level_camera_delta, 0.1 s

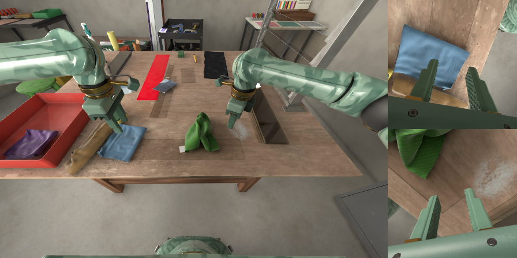R 147 368 345, 0 100 0, 49 0 87, 35. L -237 319 289, 0 100 0, 0 0 -100, 39. Base. Head 0 50. Camera 496, 0 77 64, 100 0 0

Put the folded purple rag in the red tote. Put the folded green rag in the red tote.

R496505496500494501500 L521508502500500499500
